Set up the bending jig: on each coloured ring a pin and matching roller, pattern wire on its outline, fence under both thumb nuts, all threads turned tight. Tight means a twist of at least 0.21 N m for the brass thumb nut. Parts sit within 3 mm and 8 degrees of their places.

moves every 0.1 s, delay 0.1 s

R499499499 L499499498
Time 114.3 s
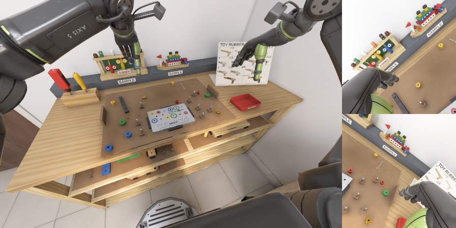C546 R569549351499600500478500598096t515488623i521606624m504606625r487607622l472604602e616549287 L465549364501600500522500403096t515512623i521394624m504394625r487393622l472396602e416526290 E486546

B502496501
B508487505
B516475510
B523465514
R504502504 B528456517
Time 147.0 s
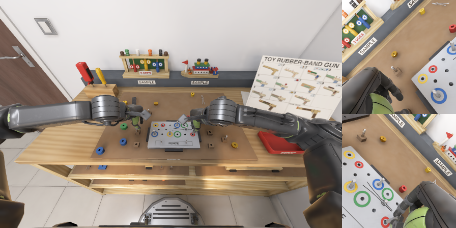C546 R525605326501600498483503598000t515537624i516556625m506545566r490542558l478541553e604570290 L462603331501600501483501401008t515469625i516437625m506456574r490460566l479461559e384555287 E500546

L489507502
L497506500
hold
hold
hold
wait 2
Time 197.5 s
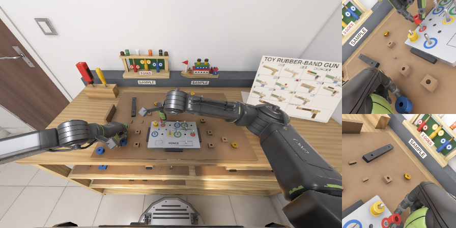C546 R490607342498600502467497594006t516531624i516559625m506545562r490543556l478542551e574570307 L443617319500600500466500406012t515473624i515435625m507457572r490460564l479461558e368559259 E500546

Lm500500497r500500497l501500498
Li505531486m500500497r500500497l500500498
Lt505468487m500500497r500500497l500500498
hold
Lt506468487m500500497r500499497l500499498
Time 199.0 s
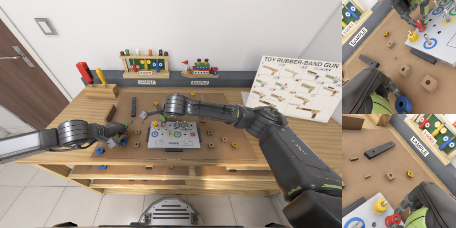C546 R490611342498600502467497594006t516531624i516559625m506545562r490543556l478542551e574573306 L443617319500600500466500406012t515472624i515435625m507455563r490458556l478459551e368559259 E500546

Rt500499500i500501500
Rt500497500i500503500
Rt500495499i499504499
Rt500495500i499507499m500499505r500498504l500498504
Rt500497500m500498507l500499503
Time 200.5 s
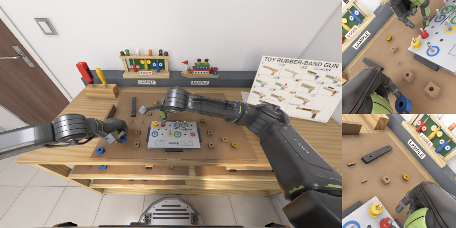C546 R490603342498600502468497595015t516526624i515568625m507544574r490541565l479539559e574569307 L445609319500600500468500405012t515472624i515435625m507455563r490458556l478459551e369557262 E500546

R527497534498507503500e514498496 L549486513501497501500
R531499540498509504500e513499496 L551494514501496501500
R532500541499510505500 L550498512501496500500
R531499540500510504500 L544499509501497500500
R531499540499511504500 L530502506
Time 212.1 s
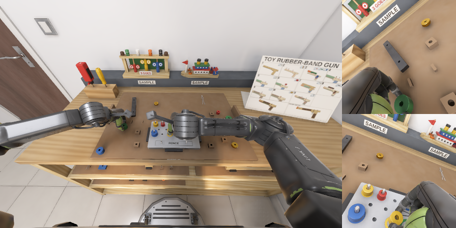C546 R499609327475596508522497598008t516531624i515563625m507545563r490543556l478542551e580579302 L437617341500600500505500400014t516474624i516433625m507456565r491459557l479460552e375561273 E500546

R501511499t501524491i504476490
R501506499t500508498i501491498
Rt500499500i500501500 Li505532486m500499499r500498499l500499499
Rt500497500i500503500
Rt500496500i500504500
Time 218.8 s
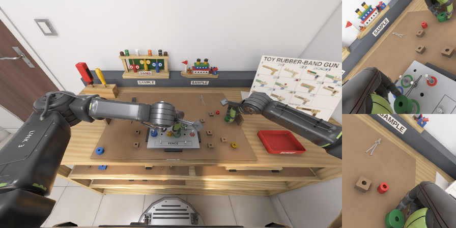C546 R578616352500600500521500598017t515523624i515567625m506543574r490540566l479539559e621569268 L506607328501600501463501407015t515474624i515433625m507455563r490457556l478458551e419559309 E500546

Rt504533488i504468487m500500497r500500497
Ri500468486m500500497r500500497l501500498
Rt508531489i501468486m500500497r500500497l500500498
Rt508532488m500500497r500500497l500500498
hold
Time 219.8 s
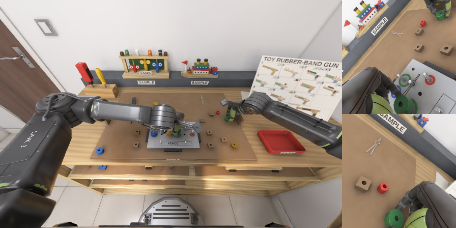C546 R578616352500600500521500598015t516525624i517566625m506543565r490541558l479541553e621569268 L506610328501600501463501407015t515474624i515433625m507455563r490457556l478458551e419560309 E500546

L499506499t501491498i502509498
L499501499t500501500i500499500
Rm500501500r500501499 Lt500503500i498497500
Lt500505500i499495500
Lt500506500i499494500m500501505r500502504l500502504
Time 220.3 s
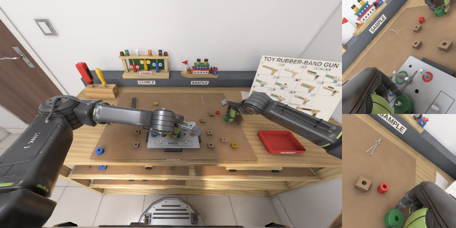C546 R578616352500600500521500598015t516525624i517566625m506544563r490542556l478542551e621569268 L506614328501600501463501407019t515476624i515430625m507455563r490457556l478458551e419562309 E500546

Lt500504500i500496500m500502507r500501503l500501503
Lt500501500i500499500m500501508r500502507l501502506
Lm499500506
Lm499500505r500500504l500500503
L499498499r500500502l500500502
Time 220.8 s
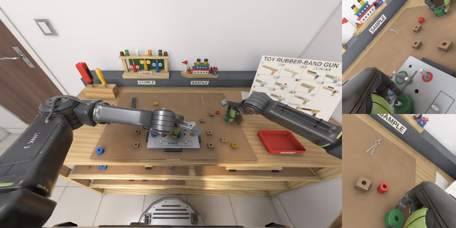C546 R578616352500600500521500598016t516525624i517566625m506545563r490542556l478542551e621569268 L506614328501600501463501407025t514481624i515426625m507456571r490459562l479461556e419562309 E500546

L499491499m500500502r500500502l500500502
R499498499 L499482499
R499496499 L499475500r500500502
R498492499 L496474499500499500500
R494480498501501500500 L484481496500493500500
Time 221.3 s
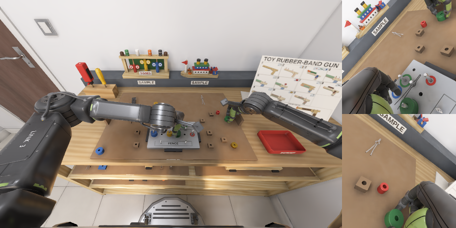C546 R578616352500600500521500598016t516525624i517566625m506545563r490542556l478542551e621568268 L506607328501600501463501407024t515481624i515426625m506457574r490459565l478461559e419558309 E500546

R487470497500502500500 L469490493500486500500
R471471494500503500500e491493518 L455496490500479500500
R455478491500504500500e484496527 L447498488500474500500
R447488490500505500500e476503533 L445499488500472500500
R445494490500505500500e471505535 L446499488500471500500e475488486
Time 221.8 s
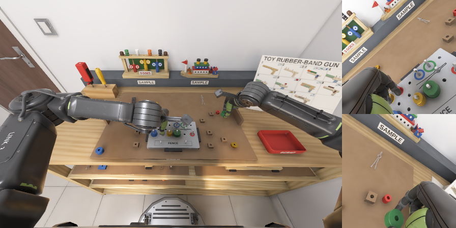C546 R566604350500600500526500597016t516525624i517566625m506545563r490542556l478542551e617565276 L488601324501600501493502400024t515481624i515426625m506456574r490459566l478460559e409555306 E500546

R446497489499504500500e468505535 L447500488499472501500e475475485
R446497488499504500500e463505535 L446499489499472501500e475469481
R445498488500504500500e458504534 L445499488499471501500e475469478
R445497489500504501500e455501531 L445499487500471501500e476471475
R447498489499504501500e456491528 L446499487500472501500e476474472
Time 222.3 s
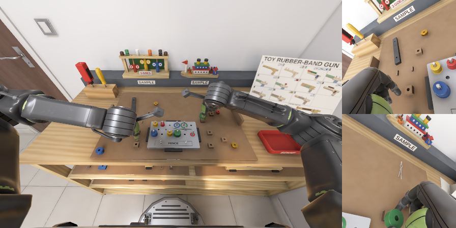C546 R537603344500600500534500594016t516525624i517566625m506545563r490542556l478542551e599568295 L459602318500600501545501411024t515481624i515426625m506456574r490459566l478460559e394544296 E500546

R454499490499503500500e461480524 L447499486499472500500e477480470
R469502493500502500500e473483515 L447499484499471500500e474492468
R485505496e486492507 L450502483499472501500e473505469
R496504498e495498502 L459513485499474501500e481513478
L469523488500477501500
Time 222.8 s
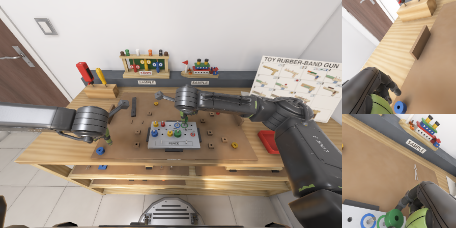C546 R517604341500600500539500592016t516525624i517566625m506545563r490542556l478542551e582562305 L430602311501600501584500446024t515481624i515426625m506456574r490459566l478460559e380537279 E500546

L483523493500484501500
L495516497500492500500
R501499499 L501507499500497500500
hold
R501499499500501500500 L501499499
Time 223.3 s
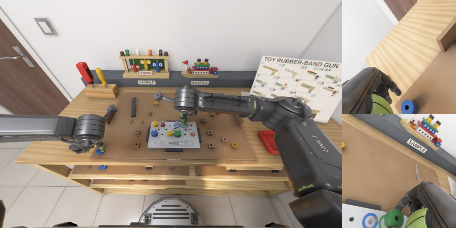C546 R516604341500600499539501592016t516525624i517566625m506545563r490542556l478542551e582562305 L421612308500600500595500470024t515481624i515426625m506456574r490459566l478460559e377543276 E500546

hold
hold
hold
R502499499 L502499499
R503499499 L503498499
hold
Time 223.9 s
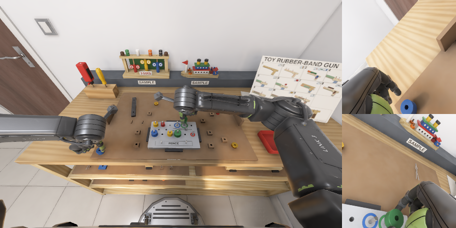C546 R517604341500600499539501592016t516525624i517566625m506545563r490542556l478542551e582562305 L421612308500600500595500470024t515481624i515426625m506456574r490459566l478460559e377543276 E500546

hold
L501499499
hold
Rt505533487r500501500
R501500499501500499500e499495501
R502500498e499491501
R502499498501500498500e500492501
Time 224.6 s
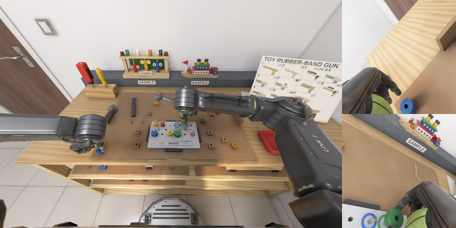C546 R517605341500600500539500592016t517525624i517566625m506545563r490543556l478542551e582561305 L421612308500600500595500470024t515481624i515426625m506456574r490459566l478460559e377543277 E500546

R502500499e499492501
R502501499e501497500
R502501499e500500500 L501501499
R503501499 L501507499e502502503
R502501500 L500510498
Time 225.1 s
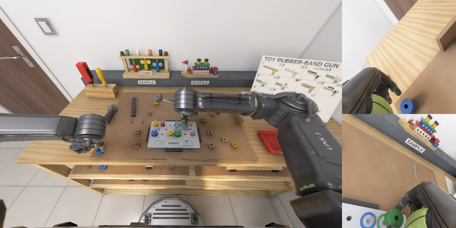C546 R518605341502600501540499592015t518525624i517566625m506545563r490543556l478542551e582558306 L421612308500600500595500470024t515481624i515426625m506456574r490459566l478460559e377543277 E500546

R501502500 L501510499
R500503499 L501508499
hold
hold
Lt500497500i500504500
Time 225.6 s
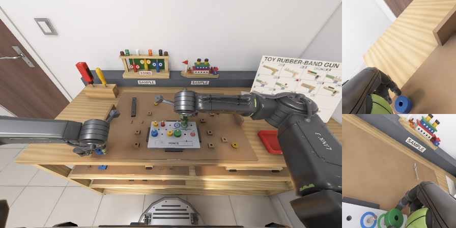C546 R518606341502600500540499592015t518525624i517567625m506545563r490543556l478542551e582559306 L421617307500600500595500470024t515481624i515426625m506456574r490459566l478460559e378545278 E500546

Lt500495500i500506500
hold
Lt500496500i500506500
Lt500497500i500506500
Lt500497500i500506500
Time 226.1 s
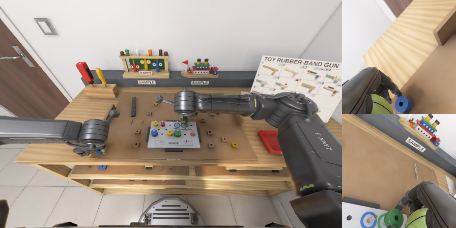C546 R518606341502600500540499592015t518525624i517567625m506545563r490543556l478542551e582559306 L421617308500600500595500470017t515476624i515431626m506456574r490459566l478460559e378545278 E500546

Lt500498500i500504499
Lt501485496i502515495m500500498r500500498l501500499
Rt503532488 Lt503473491i505526489m500500497r500500497l501500497
Lt504466487i506531486m500500497
Lm500500497r500500497
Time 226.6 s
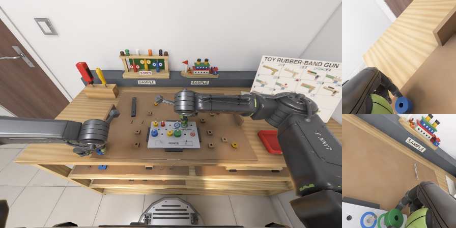C546 R518606341502600500540499592015t518525624i517566625m506545563r490543556l478542551e582559306 L421617308500600500595500470013t515474624i516436625m506456572r490459565l479460558e378545278 E500546

Li503531486m500500497r500500497l500500498
Lt506467487m500500497l500500498
Lm500500497r500500497l500499498
hold
R501500499 Lm500500497r500500497l500499498
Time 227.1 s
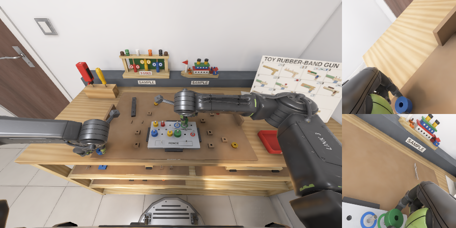C546 R518606341502600500540499592016t518525624i517566625m506545563r490543556l478542551e582559306 L421617308500600500595500470012t515473624i515436625m506456568r490460561l479460555e378545278 E500546

R501505499
R501512498 Lt504468487m500500497r500499498l500499498
R501514498
R501512499t502528490i503473489
R501507499t500512497i500488497 Lm500499499r499499499l500500499
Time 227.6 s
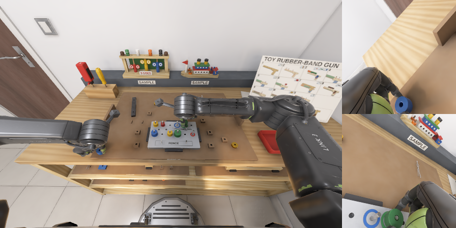C546 R518611341502600500539499592016t518525624i517566625m506545563r490543556l478542551e582561305 L421617308500600500595500470012t515473624i515436625m506456564r490459557l478459552e378545278 E500546

Rt500499500i499501500
Rt501497500i499503500
Rt501496500i501504500 Lr500499499
Rt499494500i500506500m500499504r500498503l500499503
Rt498496500i499505500m500500506r500497504
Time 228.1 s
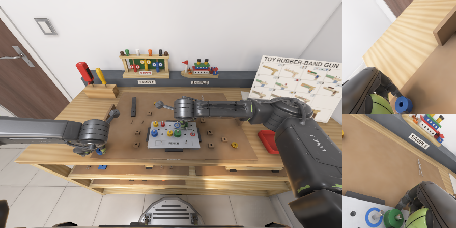C546 R518613341502600500540499592020t518522624i517570626m506545563r490543556l478542551e582562305 L421617308500600500595500470013t515473624i515436625m506455563r490458556l478459551e378545278 E500546

Rt498499500i498502500m500500506r500498506l501498506
Rm500500506l500499504
Rt499501500m500499505r500500503l500500502 L501496499
Rm500499504r500500502l500500502 L501492499
R501492499m500500502r500500502 L503482500500505500500
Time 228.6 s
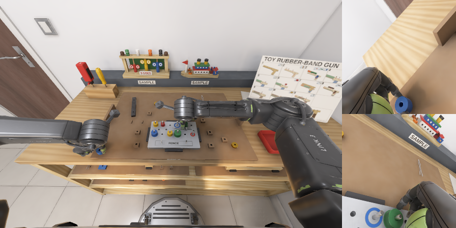C546 R518613341502600500540499592025t516519624i515574626m506544572r490540563l478540556e582562305 L421617308500600500595500470013t515473624i515436625m506455563r490457556l478459551e378545278 E500546

R501483499m500500501r500500502 L508472502500511500500
R501476499m500500501r500500502l501500502 L521472507500517501500
R502473500t500503500i500495499r500500502e501480501 L535477513500522501500
R511479505500498500500t500504500e509481497 L544486518500524500500
R523489511500497500500t500504500i500496500 L547494519500524500500
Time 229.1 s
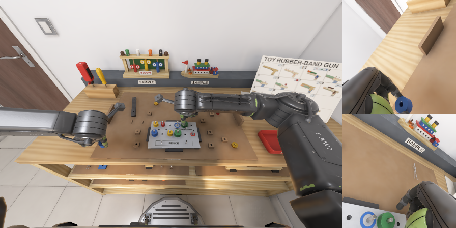C546 R518604341502600501539498592023t515520624i515573626m506543574r490540566l479539559e583557306 L430605311500600500585500447013t515473624i515436625m506455563r490457556l478459551e381538281 E500546

R535496516500495500500t500501500i500499500 L549498518500525500500e530491528
R543498519500494500500t500510498i501490498m500500498r500500498l500500499 L549498518500525500500e529491525
R546498520500493501500t500502500i500497500m499500500r500500499l500499500 L548498518500525500500e527493521
R545499520500493501500t500510498i501490498m500500498r500500498l500500499 L547498518501525499500
R546499520500494500500t499497501i499505501m500500501r500500501l500500501 L547498518501525499500
